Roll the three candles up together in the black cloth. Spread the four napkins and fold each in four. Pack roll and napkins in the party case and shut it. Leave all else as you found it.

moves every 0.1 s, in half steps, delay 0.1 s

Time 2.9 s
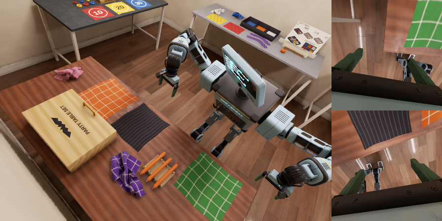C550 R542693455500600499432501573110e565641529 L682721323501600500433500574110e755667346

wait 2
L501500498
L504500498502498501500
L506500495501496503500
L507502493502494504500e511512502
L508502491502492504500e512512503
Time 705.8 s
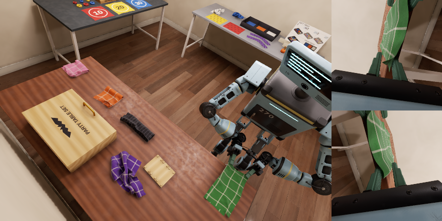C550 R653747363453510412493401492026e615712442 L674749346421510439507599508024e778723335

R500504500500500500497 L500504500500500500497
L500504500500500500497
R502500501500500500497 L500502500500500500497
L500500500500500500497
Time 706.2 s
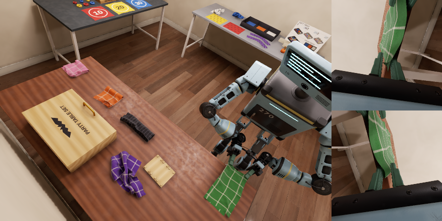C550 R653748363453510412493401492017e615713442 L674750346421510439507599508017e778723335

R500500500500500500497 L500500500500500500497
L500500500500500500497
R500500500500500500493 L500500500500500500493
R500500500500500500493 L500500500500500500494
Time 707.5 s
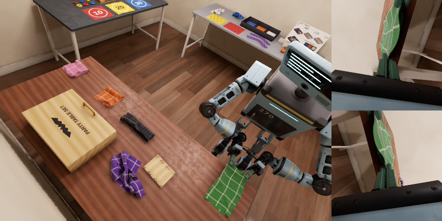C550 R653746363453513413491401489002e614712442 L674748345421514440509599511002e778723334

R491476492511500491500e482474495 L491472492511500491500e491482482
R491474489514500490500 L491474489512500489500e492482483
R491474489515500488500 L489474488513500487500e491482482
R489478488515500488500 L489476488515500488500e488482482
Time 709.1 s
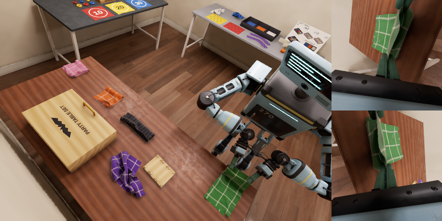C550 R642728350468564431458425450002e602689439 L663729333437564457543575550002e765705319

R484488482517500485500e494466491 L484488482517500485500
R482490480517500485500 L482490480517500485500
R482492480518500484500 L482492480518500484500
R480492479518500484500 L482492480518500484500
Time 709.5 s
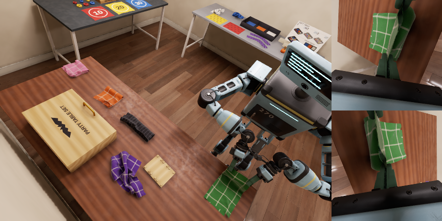C550 R639726346476576440450437440002e601682437 L659727329445576467550563559002e760700317

R482492480517500485500 L482492480518500484500
R484494482516500487500 L485492483516500487500
R487494484513500487500 L488492485514500490500
R491494489510502490500 L491494489510500492500
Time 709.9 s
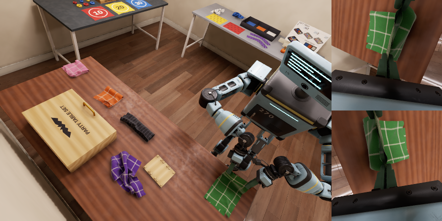C550 R635724342485586450444451433002e601678435 L656725325453585477557549567002e754695316

R495496494506502495500 L495498494506500495500
hold
hold
L500498500
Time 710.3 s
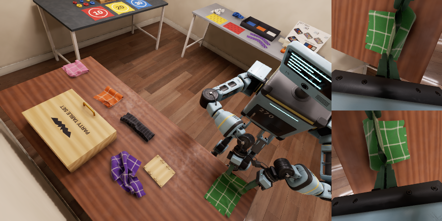C550 R634724341488588454442456432002e602677433 L655725324456588481558544568002e752694316

hold
L500500500501500498500
R501500503 L501500503 B501500500
R503500507 L504500505 B503501500
R505502511 L506500509 B505501500
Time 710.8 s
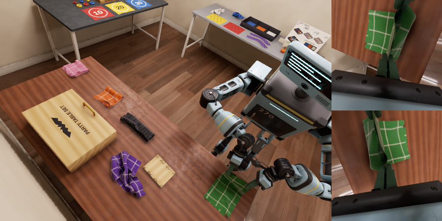C550 R634724341488588454442456432002e601677433 L655725324457588481558544569002e751694315

R507502512 L507502512 B507501500
R509502516 L509502516 B509502500
R511500520 L511502520 B511502500
R514500522 L513502521 B513502500
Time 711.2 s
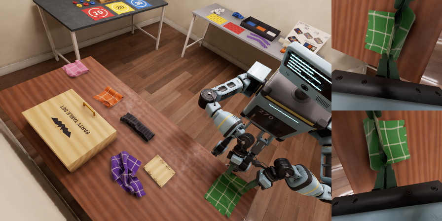C550 R634724341488588454442456432002e598678431 L655725324457588481558544569002e750695312

R513500523 L513502523 B514502500
R514502526 L514500526e504498498 B514503500
R515500527503500499500 L515500527 B515503500
R518500527 L515500527 B515503500
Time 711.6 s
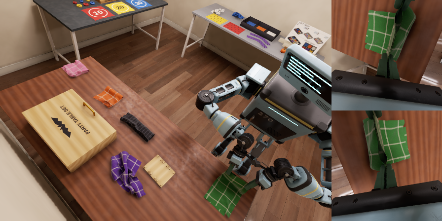C550 R634724341488588454442456432002e595678429 L655725324457588481558544569002e749695308

R516500526 L515502527 B516503500
R513502528e494496513 L515500527 B515503500
R514500526 L514500526 B515503500
R515498525 L515500525 B514503500
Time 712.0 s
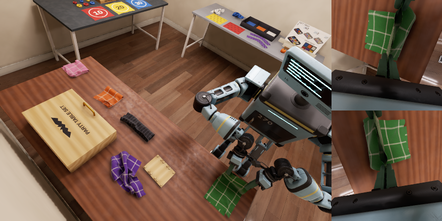C550 R634724341488588454442456431002e591678425 L655725324457588481558544569002e746696302

R513500523 L513500523 B513502500
R511500520 L511500520 B511502500
R509500518 L509500518 B509502500
R509500516 L509500516 B508501500
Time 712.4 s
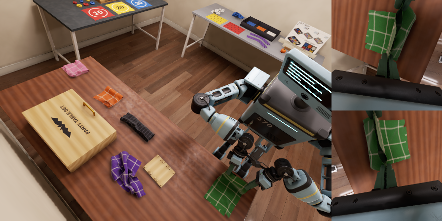C550 R634724341488588455442457431002e587678422 L655725324457588481558544569002e743697297

R508500510 L507500512 B506501500
R504500505 L503502507 B504501500
R502500504 L502500504
hold
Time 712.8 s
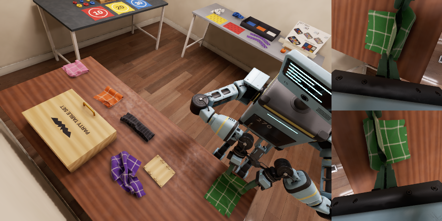C550 R634724341488588455442457431002e586678420 L655725324457588481558543569002e742697296

hold
hold
hold
R498502496501500498500 L499502497501500498500
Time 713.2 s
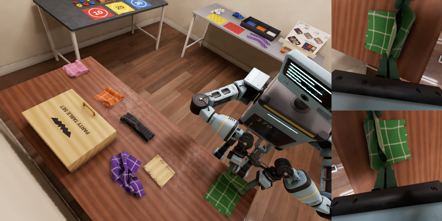C550 R634724341488588455442457431002e586678421 L655725324457588481558544569002e742697296

R496502495505500496500 L496502495505500496500
R493504493507500493500 L491504492507500493500
R489506488508500491500 L489506488510500492500
R487508484512500489500 L487508484513500492500
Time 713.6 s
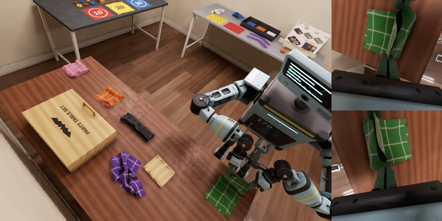C550 R633724340491590458440461430002e586678420 L654726322460590484560539570002e741697296

R485508483513500487500 L485508483515500488500
R484508482513500487500 L485508483516500487500
R484508482513500487500 L484508482513500487500
R484508482515500488500 L484508482513500487500
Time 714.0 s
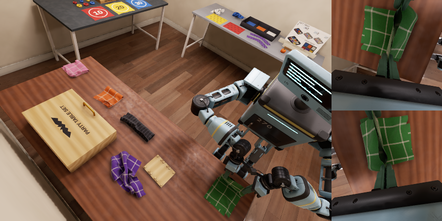C550 R629727336501595469437476426002e587678418 L650728318469595496563524574002e737696296

R484508482515500488500 L484508482515500488500
R485508483513500487500 L485508483515500488500
R485510483513500487500 L486510481513500487500
R485514483512502489500 L485512483512500489500
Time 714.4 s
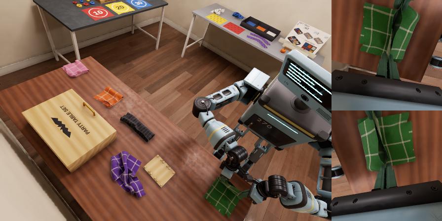C550 R626728332510597479436491424002e589679414 L647730314478597507565509576002e732694297

R487514484512502489500 L487514484512500489500
R486516485512500489500 L486516485512500489500
R486518485511500491500 L487518484511500491500
R486520485513500492500 L487518487511500491500
